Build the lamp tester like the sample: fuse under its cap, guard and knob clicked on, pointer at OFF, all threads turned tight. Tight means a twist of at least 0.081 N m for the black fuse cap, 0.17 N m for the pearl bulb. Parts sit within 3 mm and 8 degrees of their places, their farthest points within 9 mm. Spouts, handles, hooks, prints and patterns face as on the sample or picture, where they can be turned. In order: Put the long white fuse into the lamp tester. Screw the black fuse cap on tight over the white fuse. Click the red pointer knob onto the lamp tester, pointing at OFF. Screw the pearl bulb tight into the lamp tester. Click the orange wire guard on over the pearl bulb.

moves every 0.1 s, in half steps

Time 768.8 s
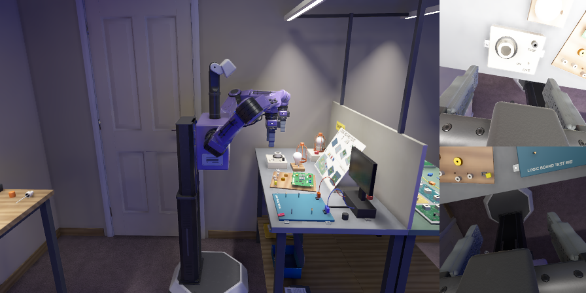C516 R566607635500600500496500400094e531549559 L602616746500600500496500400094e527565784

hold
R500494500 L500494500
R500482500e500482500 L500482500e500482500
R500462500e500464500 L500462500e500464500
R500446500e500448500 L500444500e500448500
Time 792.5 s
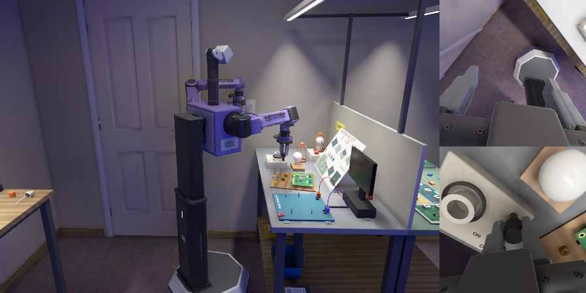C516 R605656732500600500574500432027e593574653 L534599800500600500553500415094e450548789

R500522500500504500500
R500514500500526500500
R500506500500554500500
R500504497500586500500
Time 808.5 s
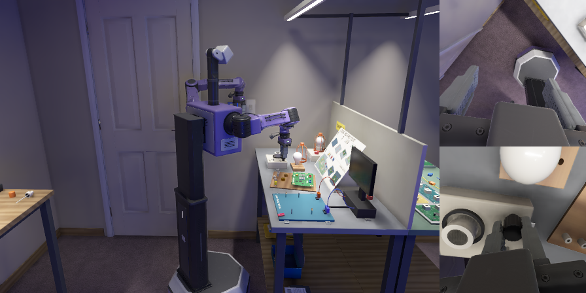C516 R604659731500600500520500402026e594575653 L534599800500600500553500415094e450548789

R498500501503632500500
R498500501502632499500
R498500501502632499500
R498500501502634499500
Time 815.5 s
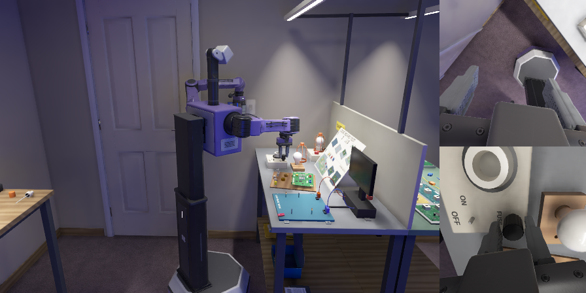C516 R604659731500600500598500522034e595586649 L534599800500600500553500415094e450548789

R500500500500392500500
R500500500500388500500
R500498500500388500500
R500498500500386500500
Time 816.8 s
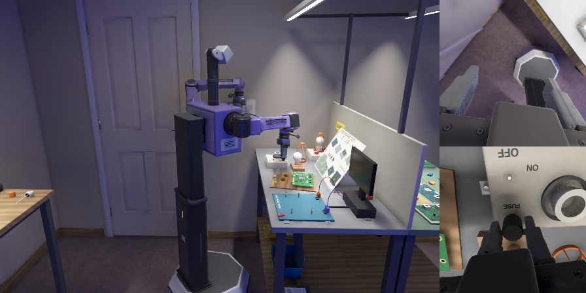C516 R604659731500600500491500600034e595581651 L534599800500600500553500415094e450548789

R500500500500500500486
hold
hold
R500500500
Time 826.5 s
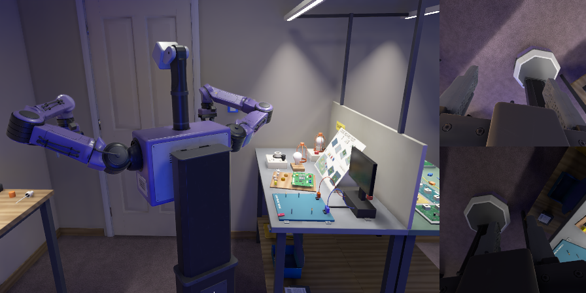C516 R482598662500600500581500559039e554565625 L336599565500600500583500555094e350548482

B421494574
B421494575
B422494573
B423495571
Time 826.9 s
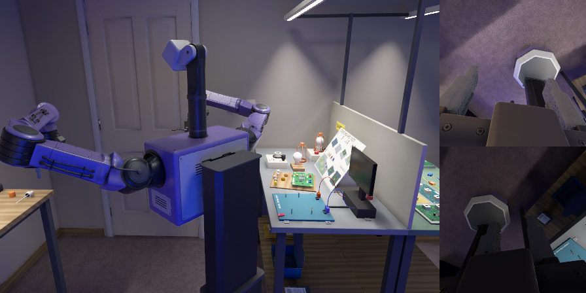C516 R470598635500600500566500575039e549565614 L350599508500600500569500572094e381548430

B424495571
L502498503 B425495569
B427495568
B429495565
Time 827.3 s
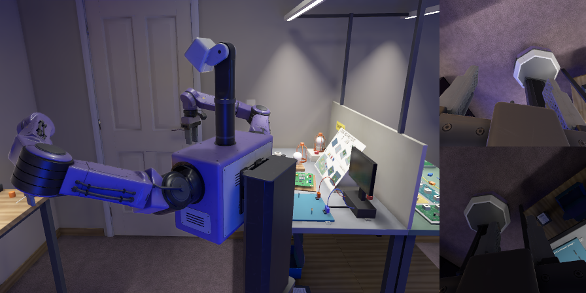C516 R466598611500600500552500586039e547565604 L370599464500600500555500584094e420548389

B432496563
B435496559
B438497556
B441497553
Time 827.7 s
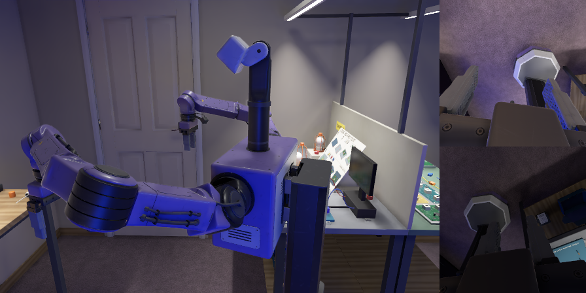C516 R467598583500600500533500594039e547565594 L403599420500600500537500593094e461548360

B445497549
R500500503 L500500503 B449498547
B454498541
B458498537
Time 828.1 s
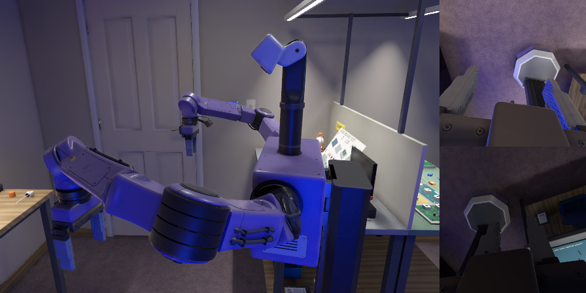C516 R470598566500600500521500598039e548565586 L428599396500600500525500597094e497548343

B463499533
R500502503 B468499527
R500502503 L497500502 B473499523
B478499519
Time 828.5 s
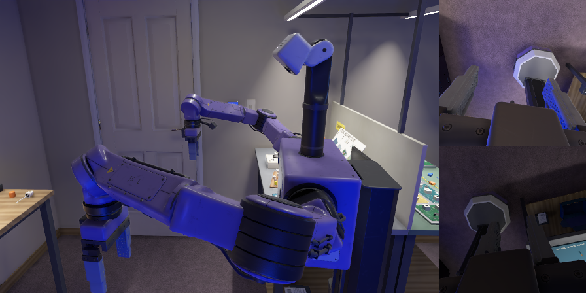C516 R474598553500600500510500599039e550565582 L450599379500600500514500599094e521548334

R500502503 L495502504 B484500513
B489500508
R498502504 B494500505
hold
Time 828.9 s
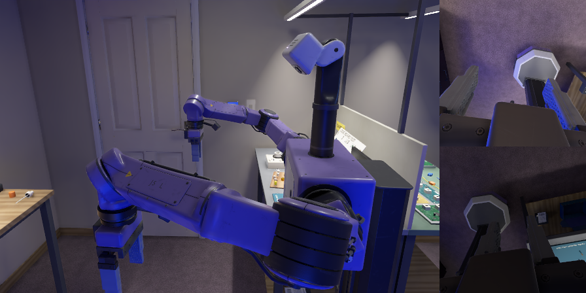C516 R477598550500600500507500600039e552565580 L457599376500600500511500599094e529548333

hold
hold
hold
hold
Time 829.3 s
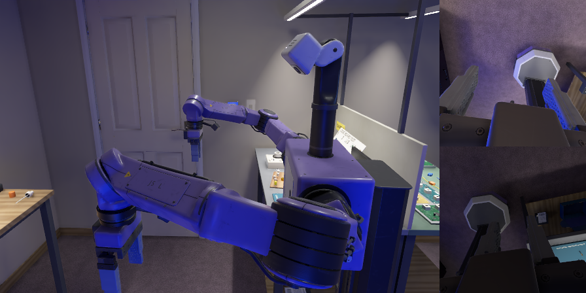C516 R477598550500600500507500600039e552565580 L457599376500600500511500599094e529548332

hold
hold
hold
hold
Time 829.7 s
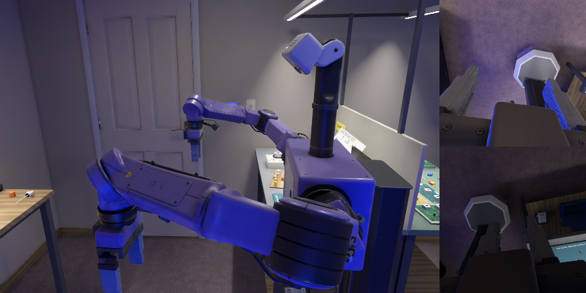C516 R477598549500600500507500600039e551565580 L457599375500600500511500599094e529548332

B500500498
B501500493
B502500485
B504500478
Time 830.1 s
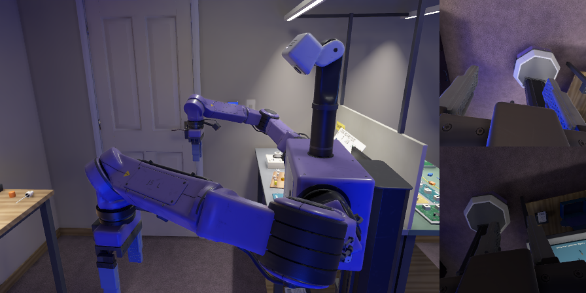C516 R478598551500600500509500600039e553565581 L456599377500600500513500599094e527548333

L498500504 B505500471
R500502503 B506500464
B507500457
R502500503 B508500451
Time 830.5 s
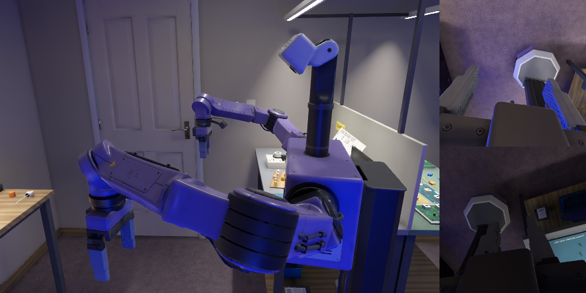C516 R485598560500600500517500599039e564565584 L448599389500600500521500598094e513548340

B508500445
L500500503 B509499439
B510499434
B512499429
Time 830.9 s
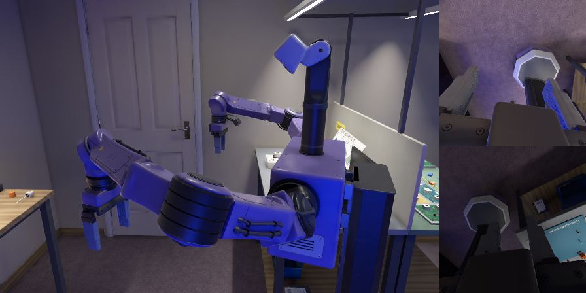C516 R503598578500600500535500594039e584565586 L435599416500600500539500592094e491547355

R501500502 B512499426
B513499421
B513499418
L501498502 B513499415
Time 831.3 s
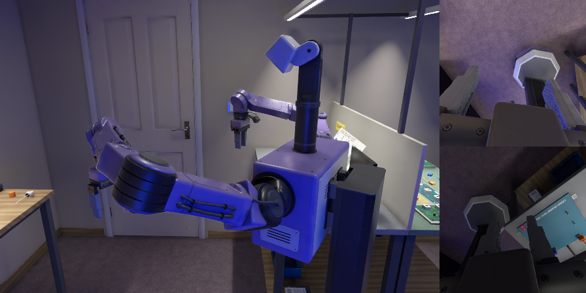C516 R529598593500600500555500583039e609565584 L426599452500600500558500581094e468547379

R503500500 B513499413
B514499412
B514498411
B514498411
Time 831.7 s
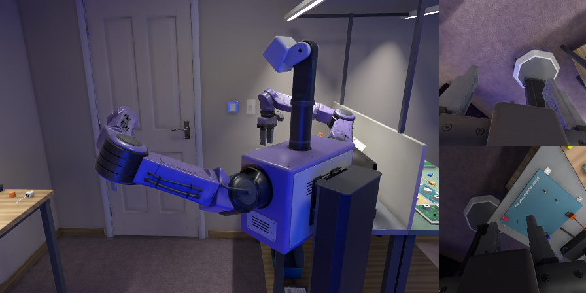C516 R561598604500600500574500567039e636565574 L426599492500600500577500564094e448547412

B514498411
B514498413
B513498414
B513498416
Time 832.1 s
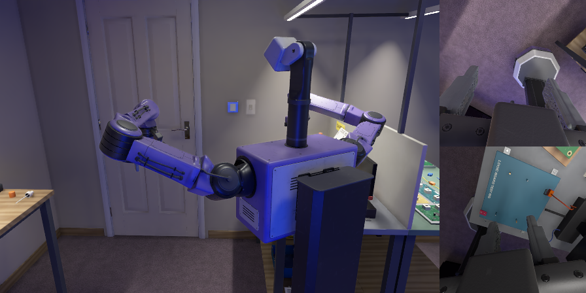C516 R595598606500600500589500546039e660565558 L436599532500600500590500543094e437547448

B512498419
B512498423
B511498427
L500500497 B511498431
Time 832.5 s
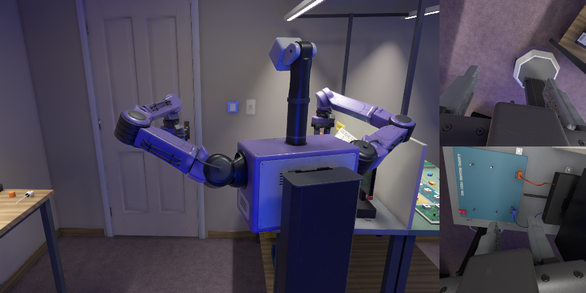C516 R625598601500600500597500525039e678565539 L453599564500600500598500521094e435547482

B510499436
B509499442
R497500500 B508499447
L498498497 B507499452
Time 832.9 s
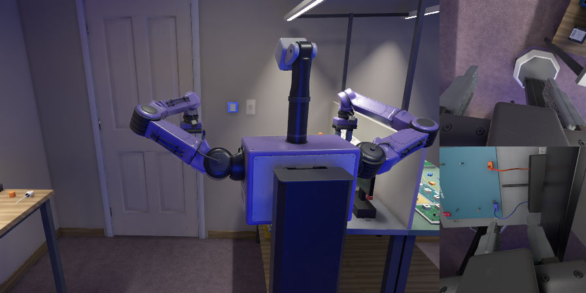C516 R644598593500600500599500510039e688565523 L469599583500600500600500506094e439547508

B506499459
B505499466
B504499473
R497498500 B502499480
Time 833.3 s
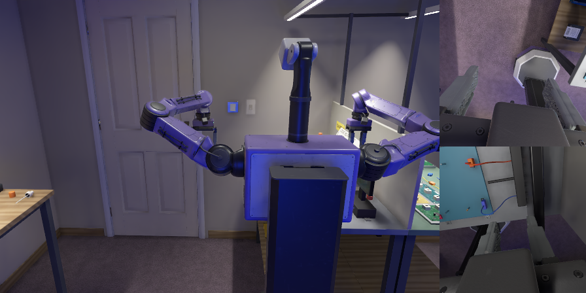C516 R657598586500600500600500498039e692565513 L483599596500600500600500494094e443547522

L497500500 B501499488
R496498501 L496500498
hold
R498500501
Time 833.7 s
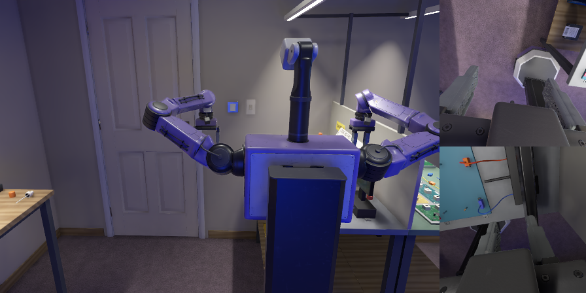C516 R659598584500600500600500496039e693565511 L485599598500600500600500492094e444548525

hold
hold
R509500508 B500500500
R518500521
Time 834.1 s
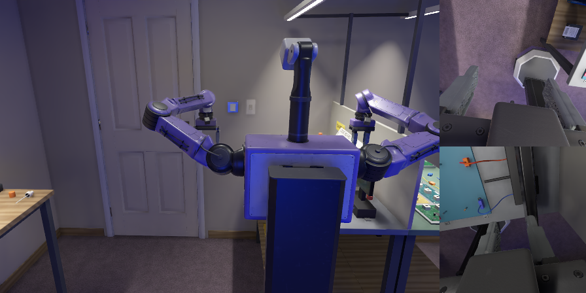C516 R660598585500600500600500496039e693565511 L485599598500600500600500492094e444548525

R539500546
R559500566500498500500
R575500584
R585502594502498499500
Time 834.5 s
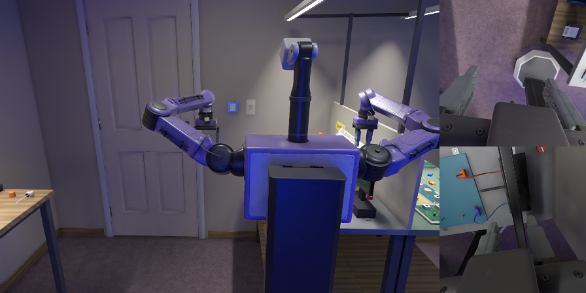C516 R666598592500600499600500497039e690563516 L485599598500600500600500492094e444548525

R586510596502498499500
R585522591502498496500
R572542576502498496500
R556562558502498493500
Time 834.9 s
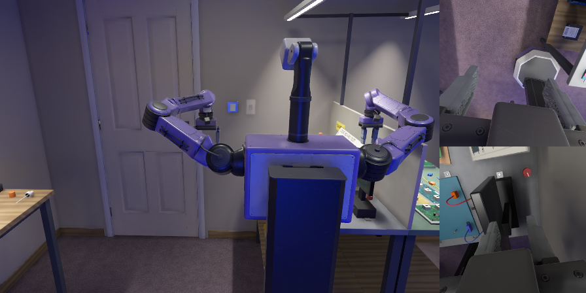C516 R682601610500600499600500498039e683561528 L485599598500600500600500492094e444548525

R536586535501498492500
R523600518501498492500
R515608506501500492500
R511610502501500492500
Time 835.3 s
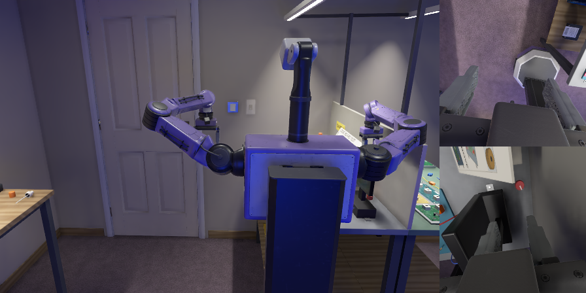C516 R687617614505600499600495499039e682568531 L485599598500600500600500492094e444548525

R508608501501500492500
R510606500500500493500
R511602502501500494500
R513600500501500494500
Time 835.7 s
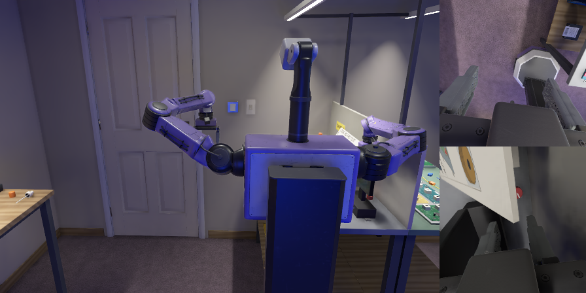C516 R689636615509600499600491499039e683575531 L485599598500600500600500492094e444548525

R512594499501500494500
R512588499501500494500
R512580499
R510574500500500497500
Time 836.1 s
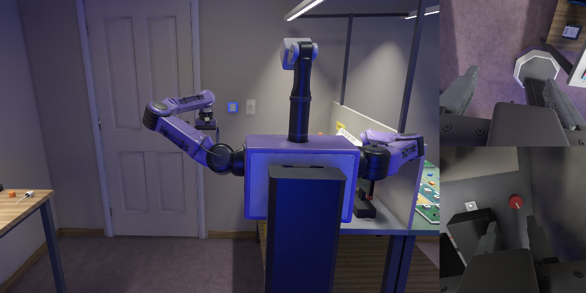C516 R691651614512599500599488499039e682581532 L485599598500600500600500492094e444548525

R510570500500500497500
R510566500500500497500
R510556500500500497500
R507544500
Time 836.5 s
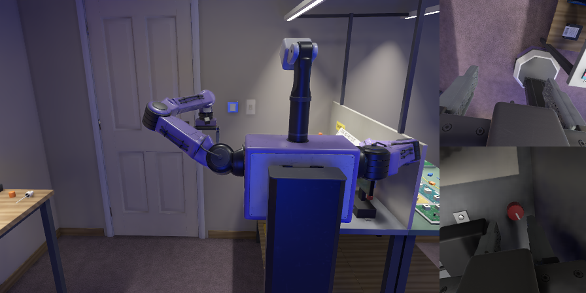C516 R693663614513599499599487498039e681586534 L485599598500600500600500492094e444548525

R504526499
hold
hold
R500500500
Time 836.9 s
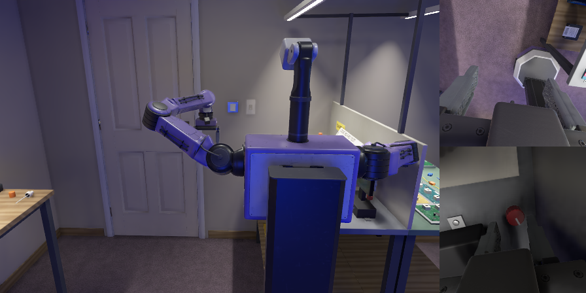C516 R693666614514599500599486499039e680587535 L485599598500600500600500492094e444548525

hold
hold
R503508500500500497500
R506516498499500496500
R510524497501500494500
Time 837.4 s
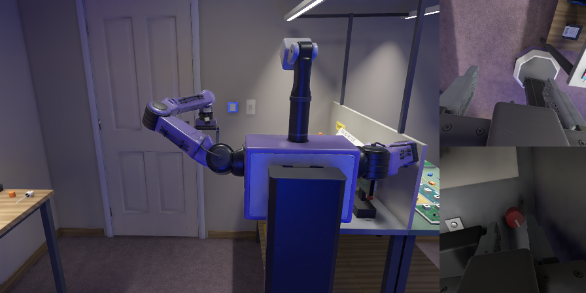C516 R694668614515599499599485499039e680588535 L485599598500600500600500492094e444548525

R510526497501500494500
R508526497
R504526499
R499524498498500501500
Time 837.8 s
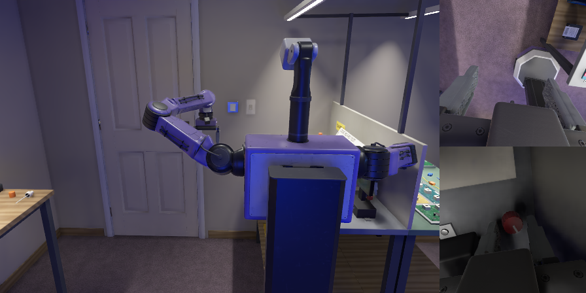C516 R695672614517599500599483499039e679590535 L485599598500600500600500492094e444548525

R496522501499500506500
R488516501500500513500
R486510501503500520500
R483504500501500524500
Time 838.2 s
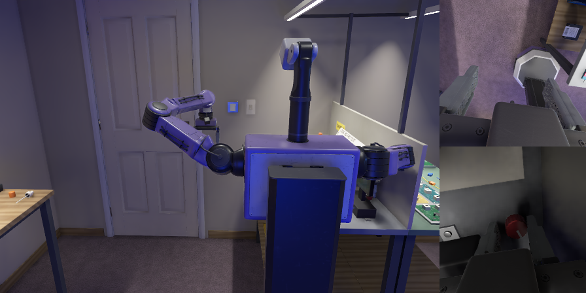C516 R693675614509600500600491499040e678592536 L485599598500600500600500492094e444548525

R483502500502500523500
R487500500500500517500
hold
hold
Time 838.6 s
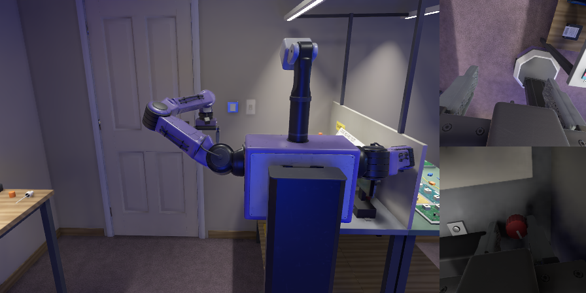C516 R691675614500600500600500499039e678593536 L485599598500600500600500492094e444548525

hold
R500500500500500500460
hold
hold
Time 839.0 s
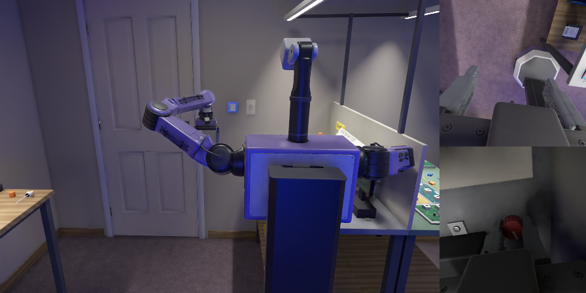C516 R691675614500600500600500499028e678593536 L485599598500600500600500492094e444548525

hold
R500498500
R500488500500500497500
R500474500501500494500
R500452500499500488500
R500432500498500484500
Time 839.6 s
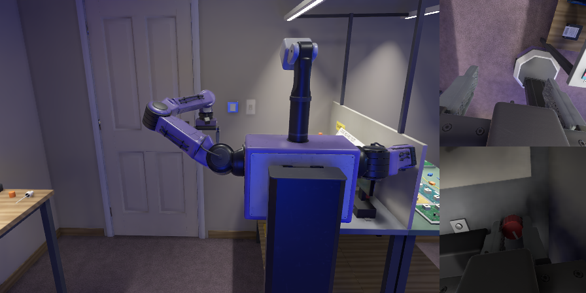C516 R692672614503600500600497499028e679591535 L485599598500600500600500492094e444548525

R497414502498500484500
R497406502499500486500
R494402502500500490500
R493398500
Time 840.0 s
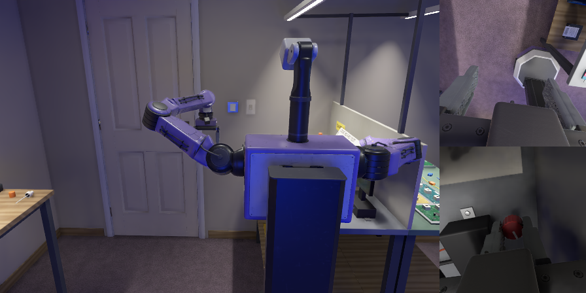C516 R691657615512599500599488499028e682583533 L485599598500600500600500492094e444548525

R490394500500500500500
R487392500498500504500
R487392500499500508500
R486388498499500508500e501464494
